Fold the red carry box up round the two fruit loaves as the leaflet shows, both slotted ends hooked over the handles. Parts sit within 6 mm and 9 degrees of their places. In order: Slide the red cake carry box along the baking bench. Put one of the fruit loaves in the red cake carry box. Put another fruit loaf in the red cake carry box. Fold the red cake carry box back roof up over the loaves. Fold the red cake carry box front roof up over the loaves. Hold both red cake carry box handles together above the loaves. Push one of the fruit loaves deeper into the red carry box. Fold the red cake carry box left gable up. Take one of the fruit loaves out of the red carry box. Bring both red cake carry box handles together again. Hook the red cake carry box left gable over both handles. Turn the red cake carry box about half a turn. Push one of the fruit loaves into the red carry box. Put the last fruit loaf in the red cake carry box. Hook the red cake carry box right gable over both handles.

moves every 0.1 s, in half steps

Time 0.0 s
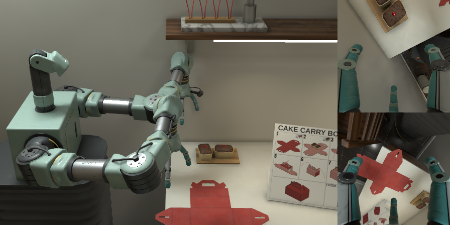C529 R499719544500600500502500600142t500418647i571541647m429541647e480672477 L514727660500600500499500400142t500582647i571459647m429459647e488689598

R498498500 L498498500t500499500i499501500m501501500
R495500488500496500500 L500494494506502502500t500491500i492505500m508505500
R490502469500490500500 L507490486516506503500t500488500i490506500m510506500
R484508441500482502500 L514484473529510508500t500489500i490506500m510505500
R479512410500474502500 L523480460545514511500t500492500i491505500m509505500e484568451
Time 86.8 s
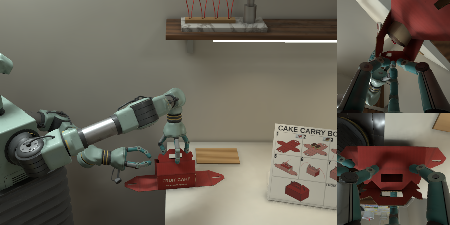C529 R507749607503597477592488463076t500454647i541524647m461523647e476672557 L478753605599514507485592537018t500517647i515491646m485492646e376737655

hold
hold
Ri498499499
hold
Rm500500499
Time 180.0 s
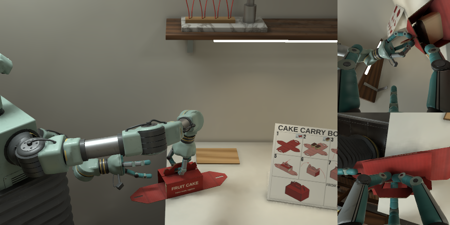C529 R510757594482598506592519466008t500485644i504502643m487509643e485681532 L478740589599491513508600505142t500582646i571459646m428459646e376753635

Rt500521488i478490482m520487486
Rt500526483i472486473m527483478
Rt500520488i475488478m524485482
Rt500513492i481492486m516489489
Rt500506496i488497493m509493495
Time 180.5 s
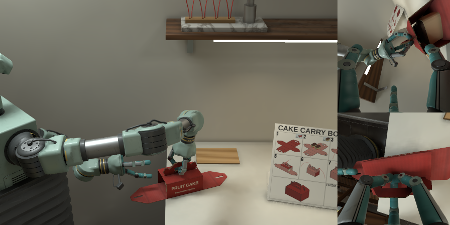C529 R510757594482598506592519466000t500491642i502500641m490507642e485681532 L478740589599491513508600505142t500582646i571459646m428459646e376753635

Rt500500499i495501498m502498499
Rt500494502i503506503m494502503
Ri503507504m494502503
Rt500496502
Rt500508496i490498495m507494496
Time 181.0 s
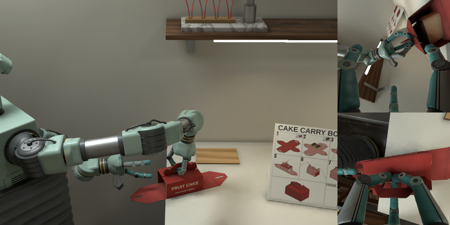C529 R510756594482598506592519466008t500485644i504502643m487509644e485681532 L478740589599491513508600505142t500582646i571459646m428459646e376753635

Rt500520489i478490482m520487486
Rt500526484i472485473m528483478
Rt500520487i475488477m524485481
Rt500513492i481492485m517489489
Rt500506496i488497492m509493495
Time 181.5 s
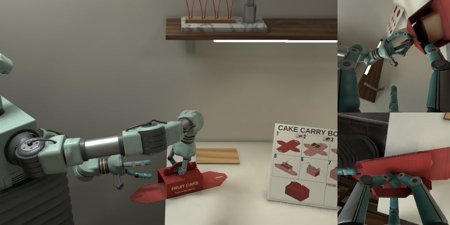C529 R510757594482598506592519466000t500491642i502501642m489507642e485681532 L478740589599491513508600505142t500582646i571459646m428459646e376753635

Rt500500499i495501498m502497499
Rt500493502i503506503m494502502
Rt500494502i503507503m494502502
Ri503506503m495501502
Rt500508496i491498495m508494496
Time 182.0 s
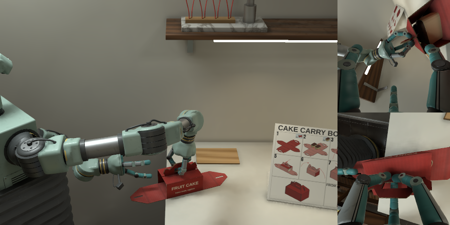C529 R510757594482598506592519466008t500484644i503502643m486509643e485681532 L478740589599491513508600505142t500582646i571459646m428459646e376753635

Rt500521489i479490483m521487487
Rt500526484i472486474m528483479
Rt500520488i475489478m524485482
Rt500513492i481493485m516489489
Rt500506496i488497493m509493495
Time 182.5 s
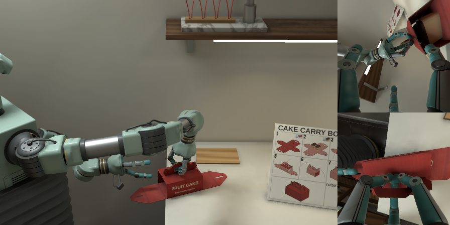C529 R510757594482598506592519466000t500491642i502501641m490507642e485681532 L478740589599491513508600505142t500582646i571459646m428459646e376753635

Rt500500499i495501498m502497499
Rt500493502i503506503m494502503
Ri503507504
Rt500496502
Rt500508496i491498495m507494496
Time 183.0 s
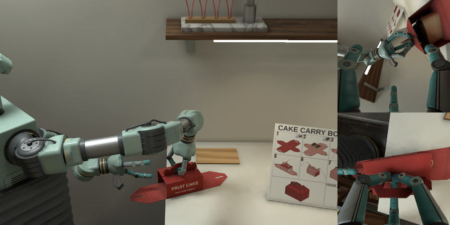C529 R510757594482598506592519466008t500484644i503502643m486509644e485681532 L478740589599491513508600505142t500582646i571459646m428459646e376753635

Rt500521489i478490482m520487486
Rt500526484i472486473m528483478
Rt500518489i477489480m522486484
Rt500511494i483494488m515490491
Rt500504497i490498494m507494496
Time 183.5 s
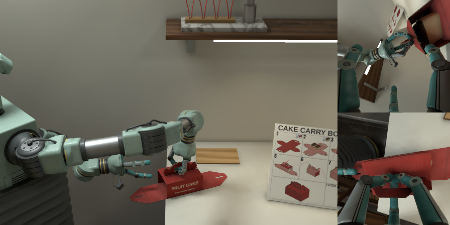C529 R510757594482598506592519466000t500491642i502501641m489507642e485681532 L478740589599491513508600505142t500582646i571459646m428459646e376753635

Rt500498500i497503500m500499500
Rt500493503i503506504m494502503
Rt500495502
R496500498500498500500i502506502m496501502
R498500498500494500500t500504499i497502500m501498500
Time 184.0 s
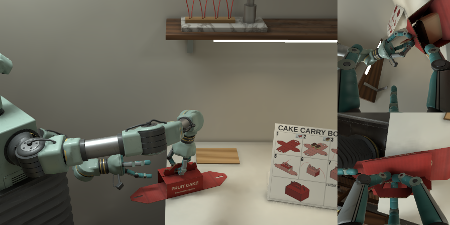C529 R510757594482598506592519466008t500484644i503502643m486510644e485681532 L478740589599491513508600505142t500582646i571459646m428459646e376753635

R498498498500492500500t500507498i494499497m504496498
R498498498500492500500t500507498
R496496498500492500500t500504499i496499498m503498499
Rt500498501i502503502m497502502
R496498500500496500500
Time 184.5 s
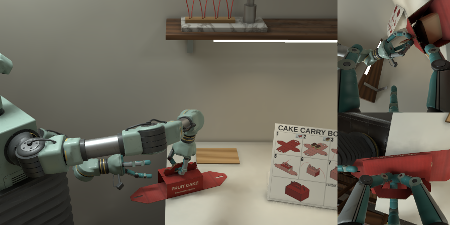C529 R511756594482598505594519471004t500488644i502501643m486508643e485681533 L478740589599491513508600505142t500582646i571459646m428459646e376753635

R496498500
R496500500500498500500t500502499i499501500m500499500
R496500498t500506498i495499498m504497498
Rt500506498i494498497m505497498
R498500498i495499498m503498499
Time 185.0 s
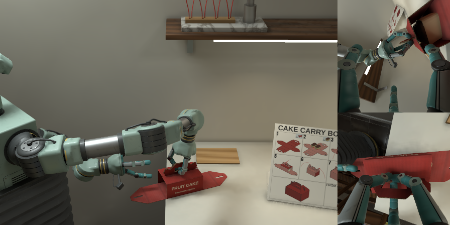C529 R511756594482598505594519472003t500489644i502501643m486508643e485681533 L478740589599491513508600505142t500582646i571459646m428459646e376753635

R498500498500502500500t500499501i501502502m497502502
R502500498500504500500t500498501
R506500496500506500500
R510500495500508500500t500501500i501502501m498501501
R512500495500508500500t500504498i497500498m503499499 L502498502
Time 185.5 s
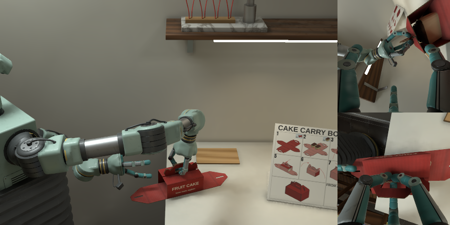C529 R512756594482598505593519470006t500487645i503501644m484508645e485681533 L478740589599491513508600505142t500582646i571459646m428459646e376753635

R512500495500510500500t500507497i494498496m506497497 L504498504500502500500e507488511
R514500495500510500500t500505497i495499497m505498498 L508496507500504498500
R516500495500512500500t500499500i502503502m498503501 L509498509500506498500
R516500495500512500500 L513498511500508498500
R516500495500512500500 L515498511500510500500
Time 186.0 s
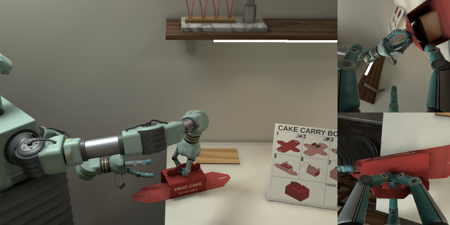C529 R515756593482598506591519464005t500487645i502500643m485507644e485682534 L480740589599491511509599505142t500582646i571459646m428459646e377751638

R515500493500512500500t500501500i501503501 L515498513502510500500
R515500493500512500500t500505498i497500499m504499499 L515496513502510500500
R515500493500510500500t500507497i494498497m506497498 L517496513502510498500
R515500493500510498500i495499498 L517498511500510498500
R512500495500510498500t500500501i502503502m498502502 L517498513500510500500
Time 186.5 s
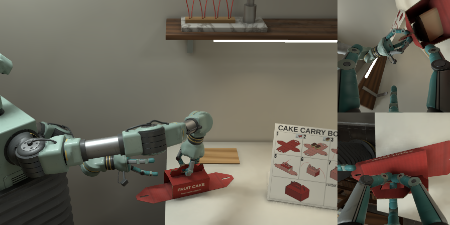C529 R519756592482598508588519456003t500488645i501500643m485507644e485683534 L484740592599490503510599505142t500582646i571459646m428459646e378747642

R510500495t500499500 L515498513500510500500e508474521
R510500495500508500500m498502501 L515496513502510500500e508474521
R506498496t500501499 L515498511502508498500e509476517
R502496498t500503499i499501500m502500500 L513500509500508500500
R498492498t500507497i495499497m506498498 L512498507500508500500
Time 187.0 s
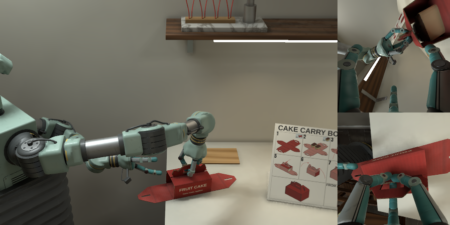C529 R521756592483598509586519452006t500487645i502501643m483508644e485683535 L488741594599490497511599505142t500582646i571459646m428459646e380742646

R498488498 L509496509500506500500
R496486498t500501500i501502501m499502501 L506496506
R496484500t500499501
R496482500
R498484500
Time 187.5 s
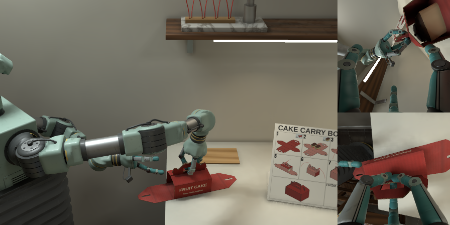C529 R521753592483598509586519452007t500487646i502501644m483509645e484682534 L490741595599490494511599505142t500582646i571459646m428459646e380741647

Rt500503498i498500499m502499499
R496492500t500506497i494497497m507497497
Rt500507497m507496497
Rt500502500i499500500m501500500
Rt500499500i501501501m498501501
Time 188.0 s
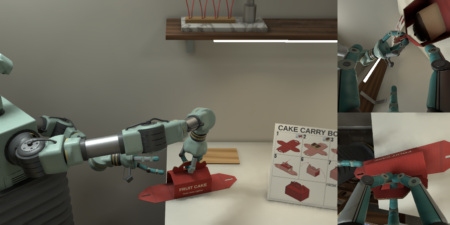C529 R521752592483598509586519452004t500489645i502501644m485508644e484681534 L490741595599490494510599505142t500582646i571459646m428459646e380741647

R496498498t500500499m499501501
Rt500501499
Rt500504499i498499499m502499499
Rt500507497i494497496m506497497 L496496500
Rt500507497i493496496
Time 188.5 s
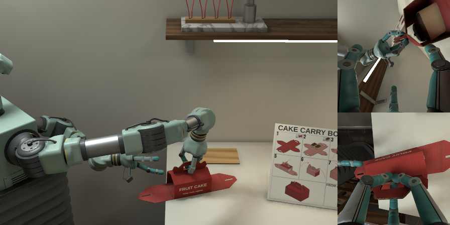C529 R521752592483598509586519452005t500489645i503501644m484509645e484681534 L490741595599490494511599505142t500582646i571459646m428459646e380741647

Rt500501500i500500501m499501501
Rt500499500i500501501 L496496500
hold
Rt500501499
Rt500502499i499500500
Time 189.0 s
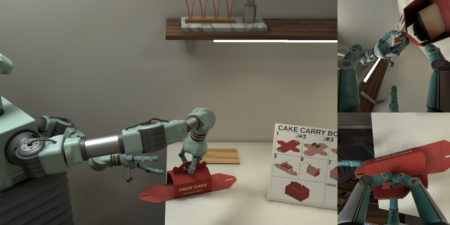C529 R521752592483598509586519452006t500488645i503501645m484509645e484681534 L489741595599490494511599505142t500582646i571459646m428459646e380741647

Rt500506498i495498497m504498498
Rt500508497i492496495m507496497
Rt500502500i499500500m499500500
hold
Rm499500500
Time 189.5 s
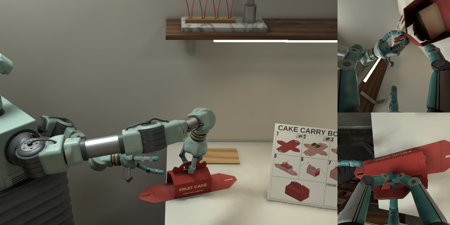C529 R521752592483598509586519452005t500489646i502502645m484509645e484681534 L489741595599490494511599505142t500582646i571459646m428459646e380741647

Rt500498500i508505502m501500502
Ri509505502m507496501
Rt500499501m508495502
Ri506504502
Ri504505501
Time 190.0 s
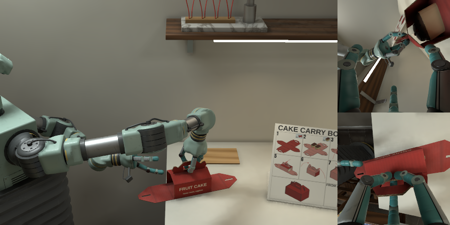C529 R521752592483598509586519452008t500487647i511503646m489506647e484681534 L489740595599490494511599505142t500582646i571459646m428459646e380741647

hold
Ri501506501
hold
Ri499506501
Rm501499499
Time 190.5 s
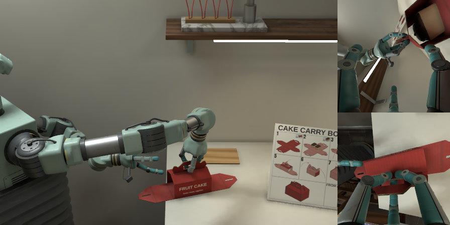C529 R521752592483598509586519452009t500487647i513504646m490506648e484681534 L489741595599490494511599505142t500582646i571459646m428459646e380741647

hold
Ri498507501m501499498
hold
Ri498507502m501498498
hold
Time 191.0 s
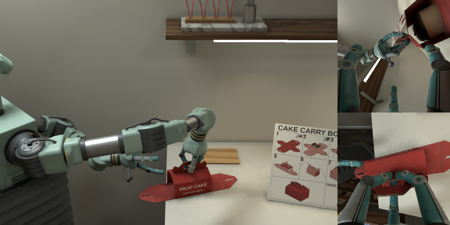C529 R521752592483598509586519452010t500487647i512506646m489507647e484681534 L489741595599490494511599505142t500582646i571459646m428459646e380741647

hold
Ri499506501
hold
hold
Rm503496498
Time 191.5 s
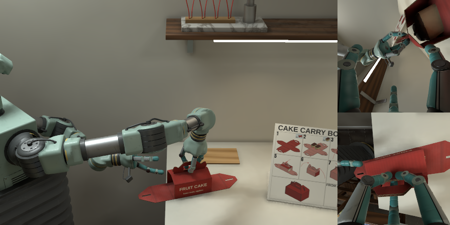C529 R521752592483598509586519452010t500487647i511506647m488508647e484681534 L489741595599490494511599505142t500582646i571459646m428459646e380741647

hold
hold
hold
hold
Rm504495498
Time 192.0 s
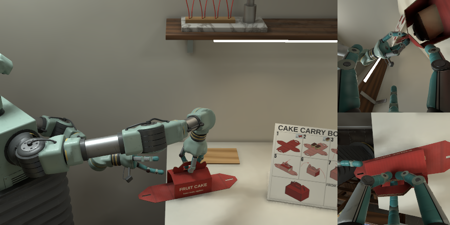C529 R521752592483598509586519452010t500487647i511506647m488507647e484681534 L489741595599490494511599505142t500582646i571459646m428459646e380741647

hold
hold
Ri499507500m504495497
hold
hold
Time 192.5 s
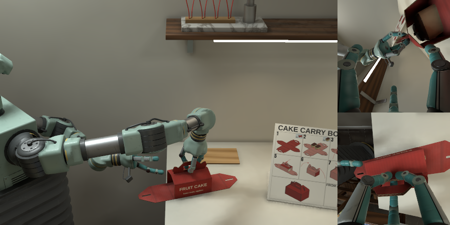C529 R521752592483598509586519452010t500487647i511506646m489507647e484681534 L489741595599490494511599505142t500582646i571459646m428459646e380741647

hold
hold
hold
hold
Rm504495498
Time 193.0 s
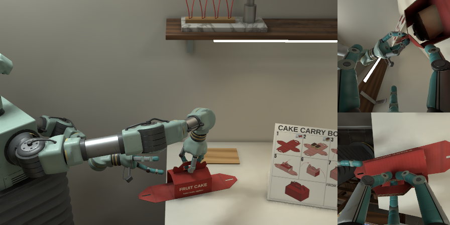C529 R521752592483598509586519452010t500487647i511506646m489507646e484681534 L489741595599490494511599505142t500582646i571459646m428459646e380741647

hold
Ri498506501m504494498
hold
hold
hold
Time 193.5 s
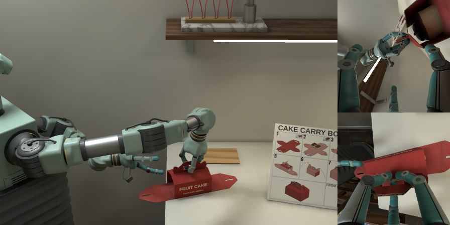C529 R521752592483598509586519452010t500487647i511506647m489507647e484681534 L489741595599490494511599505142t500582646i571459646m428459646e380741647

Rm504494497
hold
Ri498507501
hold
hold
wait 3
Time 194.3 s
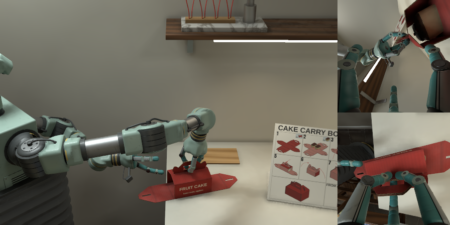C529 R521752592483598509586519452010t500487647i511506647m489506647e484681534 L489741595599490494511599505142t500582646i571459646m428459646e380741647

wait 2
R496498500498502500500i498507500
R496498500498504500500m505494496
R496498500500508500500
R496498500500510500500
R496498500500514500500
